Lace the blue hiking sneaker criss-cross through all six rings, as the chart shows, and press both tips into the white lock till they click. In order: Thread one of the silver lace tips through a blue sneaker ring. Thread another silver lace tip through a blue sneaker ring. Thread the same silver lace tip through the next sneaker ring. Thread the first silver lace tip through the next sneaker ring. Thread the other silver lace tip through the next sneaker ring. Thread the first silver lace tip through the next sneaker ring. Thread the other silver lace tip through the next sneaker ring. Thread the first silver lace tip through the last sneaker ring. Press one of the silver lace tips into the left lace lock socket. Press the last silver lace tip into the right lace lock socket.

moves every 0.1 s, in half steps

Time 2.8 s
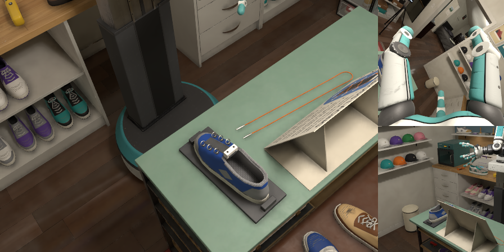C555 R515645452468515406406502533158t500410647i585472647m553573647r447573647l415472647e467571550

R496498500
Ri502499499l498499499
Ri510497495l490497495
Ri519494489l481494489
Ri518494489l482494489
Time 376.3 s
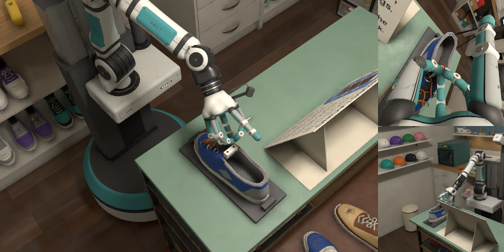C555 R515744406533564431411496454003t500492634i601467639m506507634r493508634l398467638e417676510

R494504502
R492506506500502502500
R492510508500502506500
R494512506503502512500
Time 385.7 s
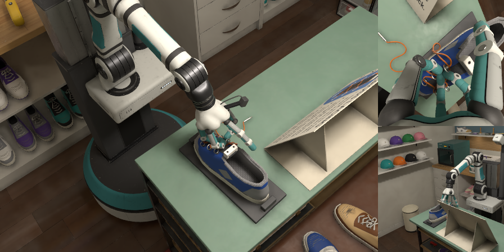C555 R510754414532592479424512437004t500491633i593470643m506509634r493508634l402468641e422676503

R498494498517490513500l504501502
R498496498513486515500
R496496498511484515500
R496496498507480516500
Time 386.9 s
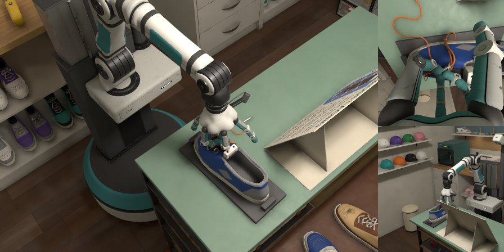C555 R506753414504599489470491405004t500491633i593470643m506508634r493508634l406469643e433680493

R490498501495474514500
R492498500497482512500
R492498500498490508500
R494498500498496504500
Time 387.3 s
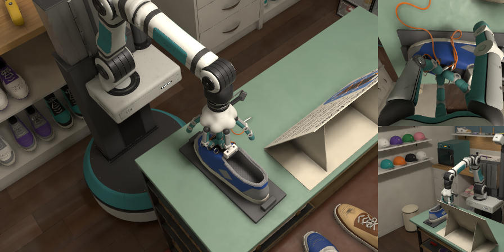C555 R505753414497599487482487402004t500491633i593470643m506508634r493508634l406469643e434680492

hold
R498498500
hold
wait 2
R496498498498496500500
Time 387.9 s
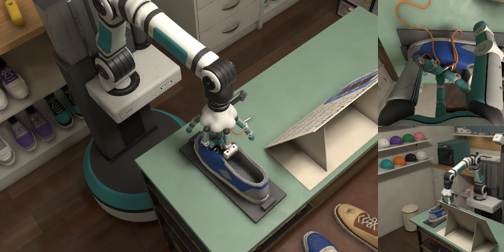C555 R505753414497599487483486402004t500491633i593470643m506508634r493508634l406469643e434680492

R494498498494490502500
R492496496490486505500
R490496495486482505500
R488496495484478507500
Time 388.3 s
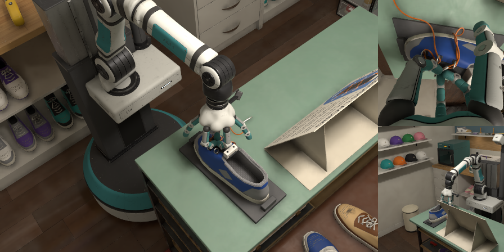C555 R504752412496598480493479402004t500491633i593470643m506508634r493508634l406469643e433679494

R486494495486478507500
R486496493488482505500
R484496493492486504500
R484496495496490504500
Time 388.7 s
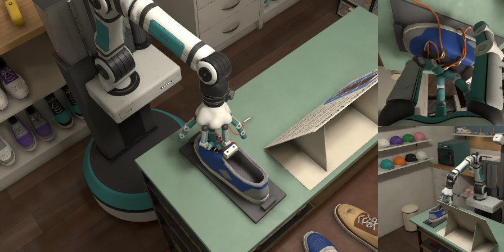C555 R501752411495595470509471405004t500491633i593470643m507508634r493508634l406469643e430678497

R484496495
R486496497498498500500
R488498497
R494498498
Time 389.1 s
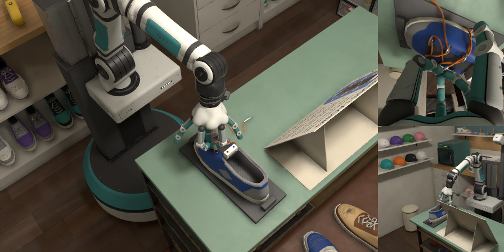C555 R499751410495595469511470405004t500491633i593470643m507508634r493508634l406469643e428678498

hold
hold
R496498502504504492500
R492498506509508484500
R489496511515512473500
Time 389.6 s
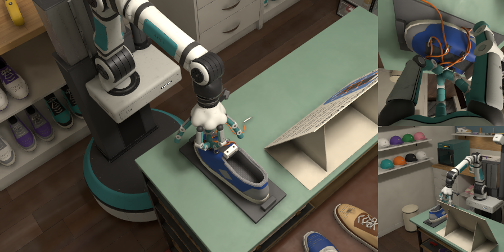C555 R498751410500596472506472404004t500491633i593470643m507508634r493508634l406469643e427677499

R485496515518516465500
R485494519518520463500
R489494523518522465500
R494494530513530473500
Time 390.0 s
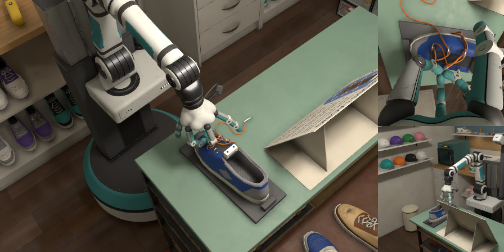C555 R497751414519597482489484402004t500491633i593470643m507508634r493508634l406469643e420676504

R498494540505542482500
R503494550499548488500
R507494554496548492500
R519492551496540492500
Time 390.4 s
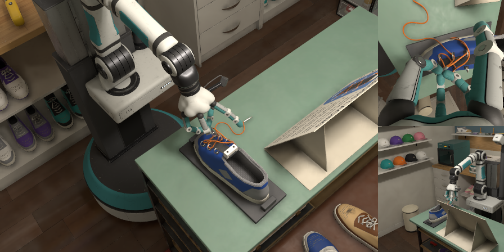C555 R498749425525594475452490413004t500491633i593470643m507508634r493508634l406469643e413676513

R531490548495530490500
R536490542497522490500
R540492538497514490500
R546492538497512490500
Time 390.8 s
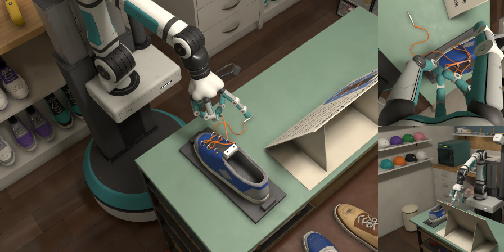C555 R506748434527591468437492423004t500491633i593470643m507508634r493508634l406469643e409676516

R548490540499510488500
R548494540501504490500
R548498540501498490500
R550500539504492492500
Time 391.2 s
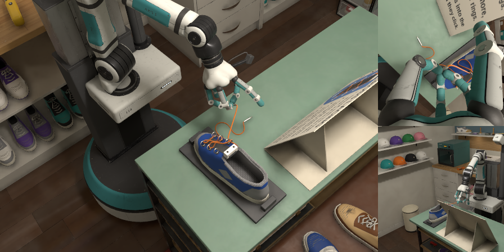C555 R516746442531589466433496426004t500491633i593470643m507508634r493508634l406469643e410676514

R548502538506488494500
R548502536506484494500
R546504534506484492500
R544504534506486492500
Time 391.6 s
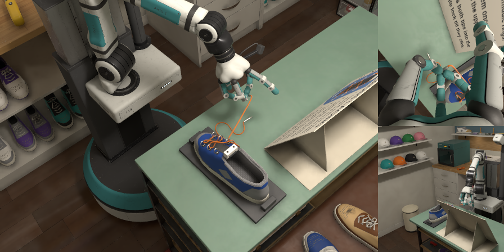C555 R528747451538588473440501420004t500491633i593470643m507508634r493508634l406469643e414676512

R544502534504486494500
R533502526504488494500
R521500517502492496500
hold
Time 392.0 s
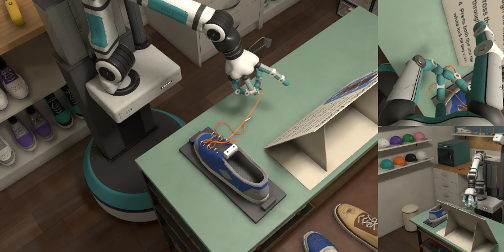C555 R537748458545587479448506415004t500491633i593470643m507508634r493508634l406469643e417676511

R500498502
hold
hold
hold
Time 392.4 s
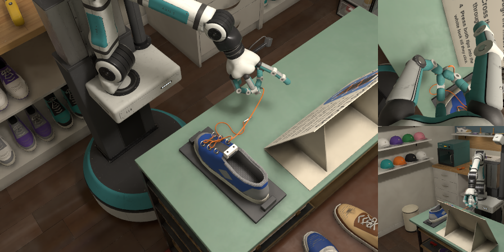C555 R538748458545587479449506414004t500491633i593470643m507508634r493508634l406469643e417676511

hold
hold
hold
hold
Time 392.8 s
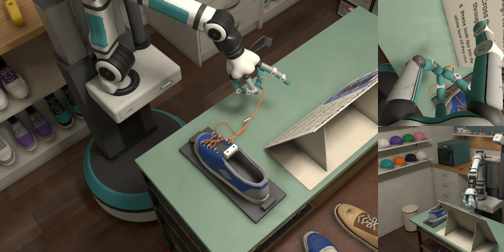C555 R537748458545587479449506414004t500491633i593470643m507508634r493508634l406469643e417676511

hold
Rm496496496
hold
hold
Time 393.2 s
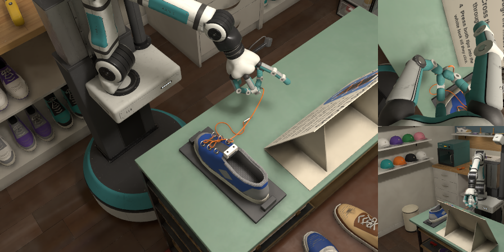C555 R537748458545587479449506414004t500491633i593470643m507508634r493508634l406469643e417676511

hold
R498498500
R500494502
R504488502500500498500
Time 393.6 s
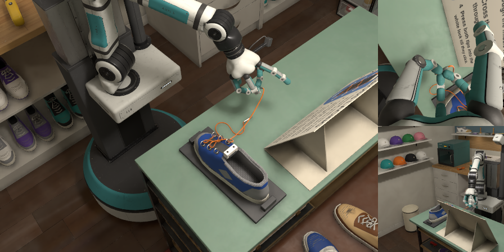C555 R538748458545587479449506414004t500491633i593470643m507508634r493508634l406469643e417676511

R508480504500498498500
R512472505500498498500
R514470507500498498500
R514468507500496498500
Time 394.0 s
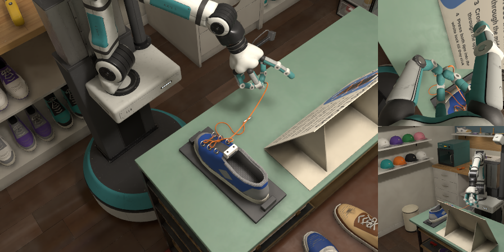C555 R540743459546586480449507414004t500491633i593470643m507508634r493508634l406469643e418676510

R514468507500496498500
R512470507498498498500
R512472507498498498500
R512472505500496496500
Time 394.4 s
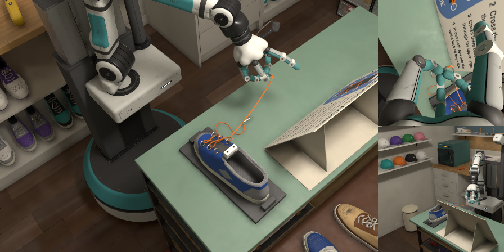C555 R544736461548586480452506413004t500491633i593470643m507508634r493508634l406469643e419676510

R510478503
R504486504
R502492502
hold
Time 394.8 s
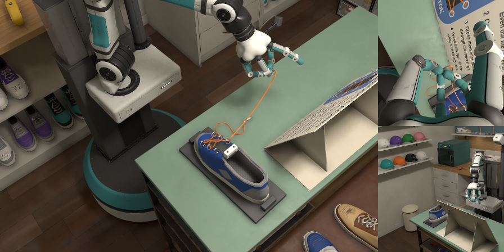C555 R546733462549585481453507412004t500491633i593470643m507508634r493508634l406469643e420676510

hold
R496498500
hold
hold
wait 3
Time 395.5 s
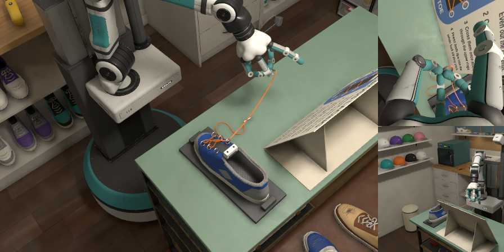C555 R546733462549585481453507412004t500491633i593470643m507508634r493508634l406469643e420676510

R502516500500498504500
R506536500501494510500
R514560499501492516500
R518580501503490520500
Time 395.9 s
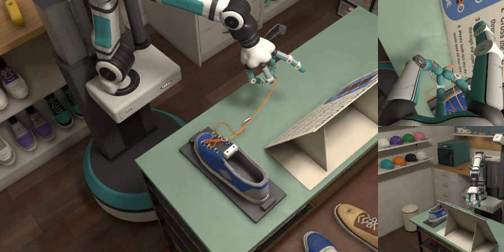C555 R548741462543588483456504410004t500491633i593470643m507508634r493508634l406469643e425676508

R518592499505488524500
R516594495505486528500
R511586487506484534500
R505578480506482538500
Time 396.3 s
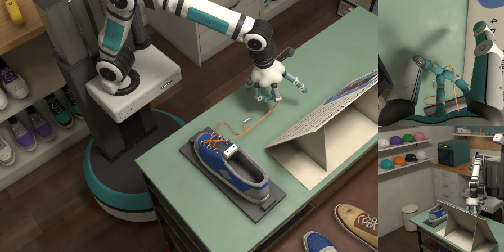C555 R551764460520597491467498406004t500491633i593470643m507508634r493508634l406469643e442681501

R499568478508484536500
R497560480508486530500
R493544484507490520500
R491530488505494512500
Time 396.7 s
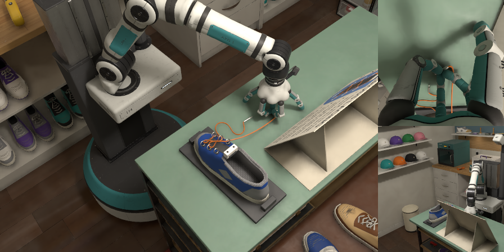C555 R550776457501600498477498403004t500491633i593470643m507508634r493508634l406469643e457688495

R494518492504496506500
R496512496
R496510498
hold
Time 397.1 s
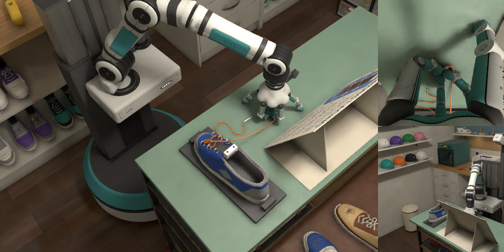C555 R550778456500600500478500402004t500491633i594469642m507508634r493508634l406467642e459690493

hold
R496508500
hold
Rt500502498i499500500m498498498r502498498l501501501
Rt500500499i499500500m500499500r500499500l500501500
Rt500499500i500500501m500501500r500501500l500501500
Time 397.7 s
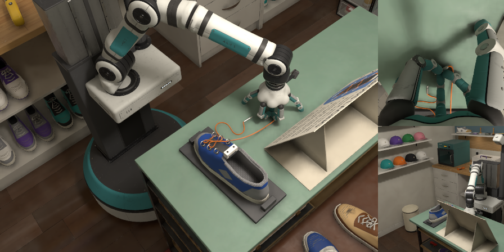C555 R550778456500600500478500402005t500491633i594468642m507508634r493508634l405467642e459690493

Rt500499500i500501501m501501500r499501500l500501500
Rt500499500m501502500r499502500
Rt500498500i500501500
Rt500495500i501500499m503504500r498504500l499500500
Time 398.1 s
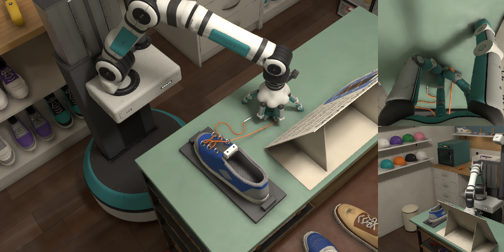C555 R550778456500600500478500402008t500489633i595468642m508510634r492510634l405467641e459690493

Rt500493500i509498494m503505499r497505499l491499495
Ri512497492m502504499r498504499l489499493
Ri513497491m501502499r499502499l484497488
Ri512497490l486497488
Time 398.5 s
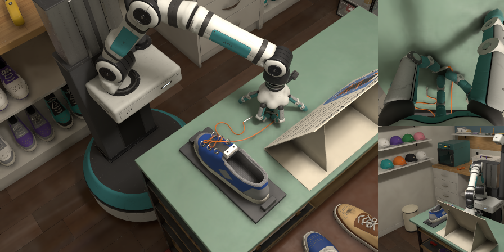C555 R550779456500600500478500402019t500483633i609465633m510514633r490514633l391465632e459690493

Ri510497491l491498492
R496492500i503499497l498499498
R496484500500498500500l501500501
R486476495498490498500i498500501
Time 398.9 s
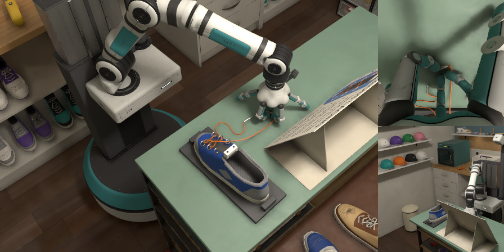C555 R550778456499600499479499402019t500483633i614463628m510514633r490514633l386463628e458690494

R467470486496480496500i499500501
R451466479494470496500
R437470473492460494500
R430476470490454495500
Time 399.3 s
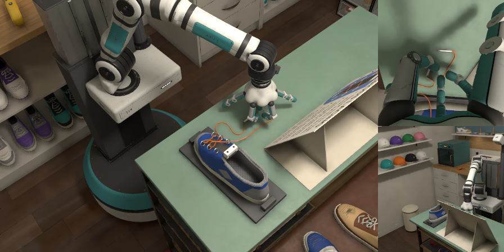C555 R538771450504600494505494400019t500483633i613463629m510514633r490514633l387463629e448684496

R426476468488454497500
R436480471490460497500
R455486480492472498500
R473492487496484500500
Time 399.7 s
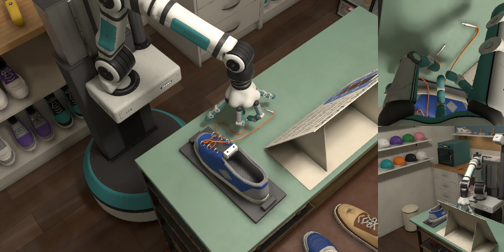C555 R527767445509599489531487406019t500483633i613463629m510514633r490514633l387463629e436679500

R490494497498494500500
R496498500
R496498500500500500500
hold
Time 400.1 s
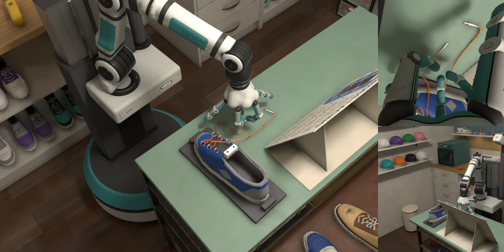C555 R526767445509599489533487406019t500483633i613463629m510514633r490514633l387463629e435679500

hold
hold
hold
R498498500
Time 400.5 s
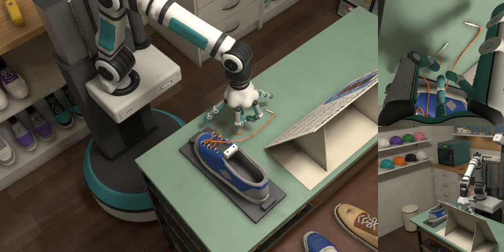C555 R526767445509599489533487406019t500483633i613463629m510514633r490514633l387463629e435679500

hold
hold
hold
hold
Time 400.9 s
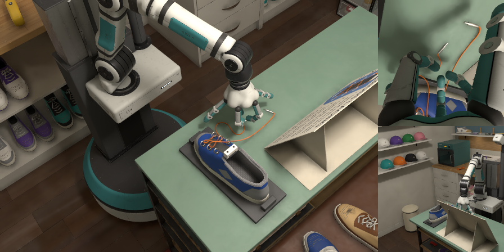C555 R526767445509599489533487406019t500483633i613463629m510514633r490514633l387463629e435679500

hold
hold
hold
hold
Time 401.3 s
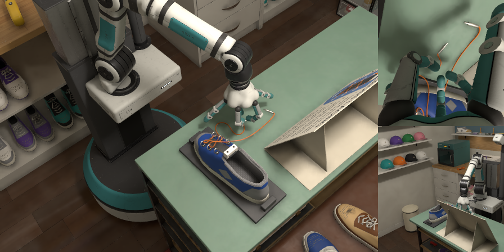C555 R526767445509599489533487406019t500483633i613463629m510514633r490514633l387463629e435679500

hold
hold
hold
hold
